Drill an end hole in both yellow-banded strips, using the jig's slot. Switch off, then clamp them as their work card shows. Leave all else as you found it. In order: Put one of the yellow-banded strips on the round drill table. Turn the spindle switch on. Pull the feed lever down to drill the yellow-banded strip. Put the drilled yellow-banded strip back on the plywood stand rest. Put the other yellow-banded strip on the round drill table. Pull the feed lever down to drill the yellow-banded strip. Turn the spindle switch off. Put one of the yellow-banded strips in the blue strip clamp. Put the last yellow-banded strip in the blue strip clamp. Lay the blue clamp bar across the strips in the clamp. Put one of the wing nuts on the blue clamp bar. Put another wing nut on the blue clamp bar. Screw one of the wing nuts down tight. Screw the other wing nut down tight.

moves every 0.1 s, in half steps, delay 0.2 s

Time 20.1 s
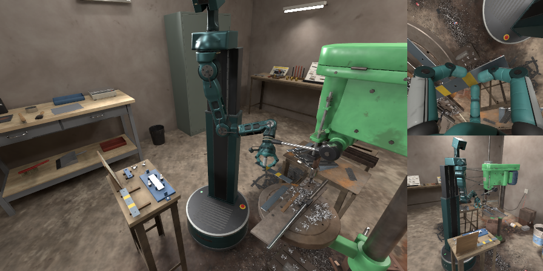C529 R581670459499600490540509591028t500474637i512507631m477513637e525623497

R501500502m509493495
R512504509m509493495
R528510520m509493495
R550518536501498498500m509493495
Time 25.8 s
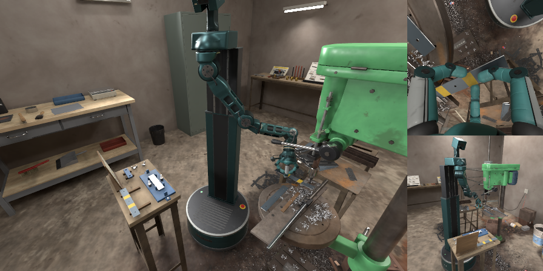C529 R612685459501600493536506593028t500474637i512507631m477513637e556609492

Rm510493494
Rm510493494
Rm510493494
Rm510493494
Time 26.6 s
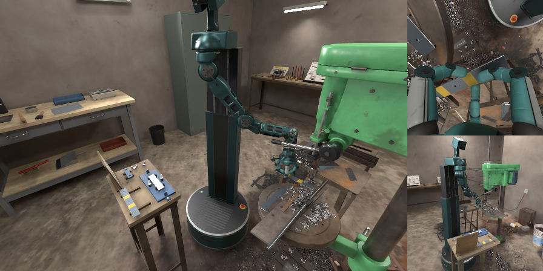C529 R612685459501600493536506593028t500474637i512507631m477513637e556609492

Rm510493494
Rm510493494
Rm510493494
Rm510493494
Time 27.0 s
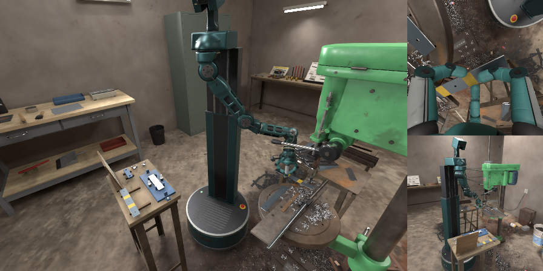C529 R612685459501600493536506593028t500474637i512507631m477513637e556609492

Rm510493494
Rm510493494
Rm510493494
Rm510493494
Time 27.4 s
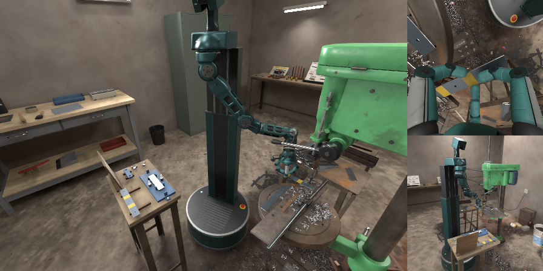C529 R612685459501600493536506593028t500474637i512507631m477513637e556609492

Rm510493494
Rm510493494
Rm510493494
Rt500509495m510493494
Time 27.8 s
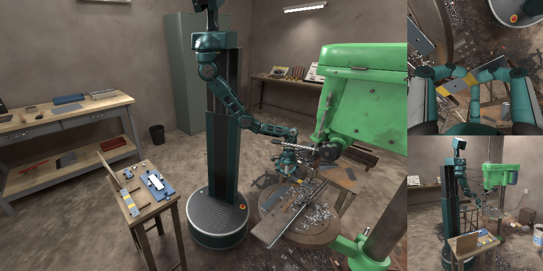C529 R612685459501600493536506593028t500474637i512507631m477513637e556609492

Rm510493494
Rm510493494
Rm510493494
Rm510493494
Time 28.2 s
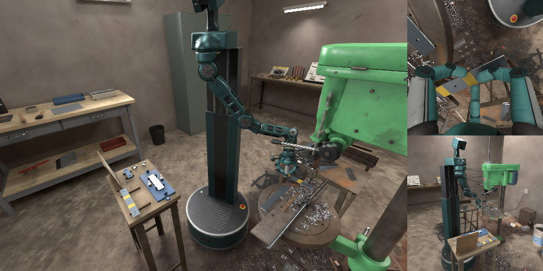C529 R612685459501600493536506593028t500474637i512507631m477513637e556609492

R505498495501500498500t500508495m509493494
R505500495506500502500t500504498m504497498
R503502495512500509500t500499500m500500501
R503500495510500509500i501501500m499501500
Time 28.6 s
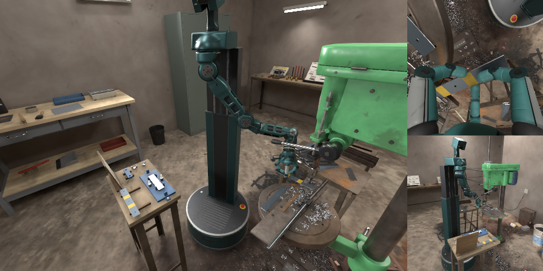C529 R612685459501600495536505593028t500474637i512507631m477513637e557608491

Rt500498500i502501500m498501500
Rt500497500i503502500m497502500
R498500501502502501500t500496500i504502500m496502500
R498500501t500495500i511506503m494503502
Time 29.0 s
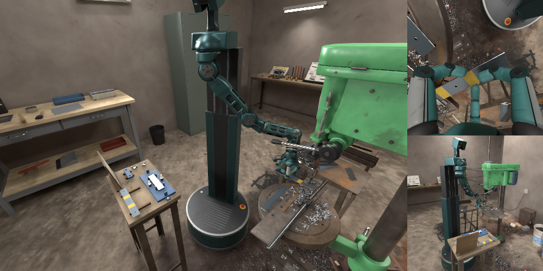C529 R613685459497600499536502593030t500473637i514508631m476514637e560605489

R500500500500500500500i511506504m496502501
Rt500498499i509505504m499501499
Rt500500499i505503502
Ri503502502
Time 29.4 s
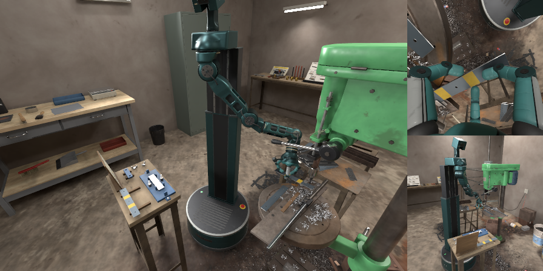C529 R613685459497600499537502593045t500468637i523513634m471517638e560605489

hold
Ri502501502
hold
Ri502501501
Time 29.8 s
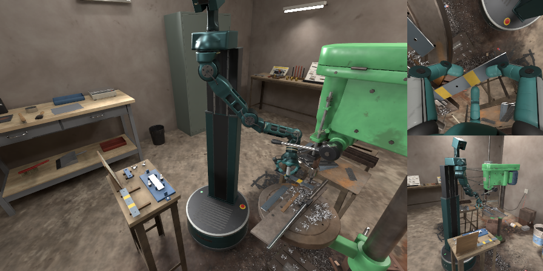C529 R613685459497600500536502593047t500468636i526515636m472516637e560605489

hold
hold
Ri502501502
hold
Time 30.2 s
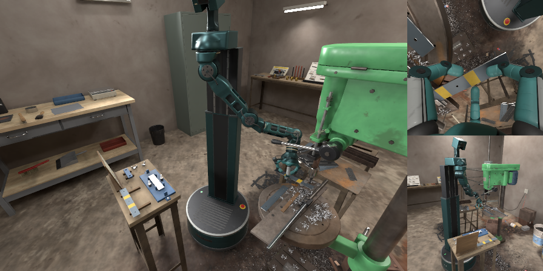C529 R613685459497600500536502593047t500468636i527516636m472516637e560605489

hold
hold
hold
hold
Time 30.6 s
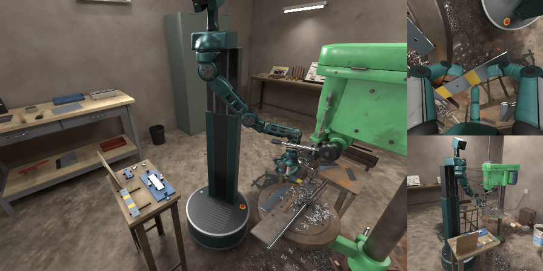C529 R613685459497600500536502593048t500468636i528516636m472516637e560605489

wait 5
Ri501501502
hold
hold
hold
hold
R495502505502500499500
R491502510507500498500t500502500i498499501m502499499
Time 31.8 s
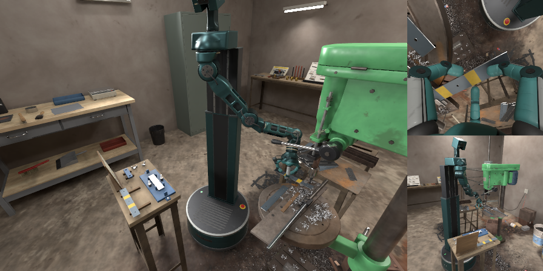C529 R613685459497600500536502593048t500468636i528516636m472516637e560605489

R492502508t500508501i493496500m507496500
R497502503t500511501i490494500m511494500
Rt500511500i491495499
R500504500t500500498i499499498m502499498
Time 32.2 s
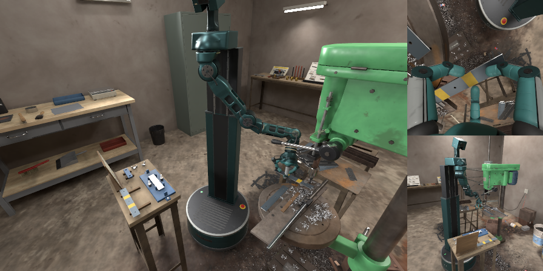C529 R611685460498600503536498593034t500475638i521512637m477513638e558607489

Rt500500497i500500498m503499496
Ri501501498
Rt500504499i498499499m505497498
Rt500504499
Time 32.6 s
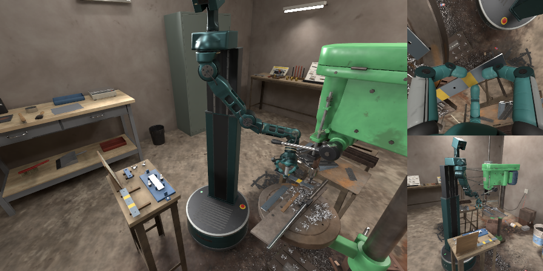C529 R612685460498600503536498593033t500474636i519511635m477513636e558607489

hold
hold
hold
hold
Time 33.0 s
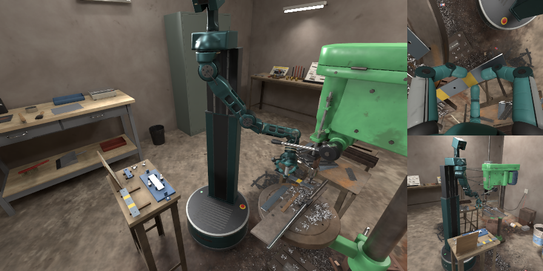C529 R612685460498600503536498593031t500475636i518510634m477513636e558607489

R501500498498500499500
R503500497496500499500
R505498495497500497500
R506498493497500497500
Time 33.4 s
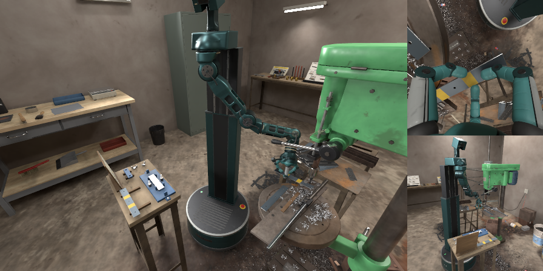C529 R612685460498600501536499593031t500475636i518510634m477513636e558607490

R506498491497500497500
R503498495497500497500
hold
hold
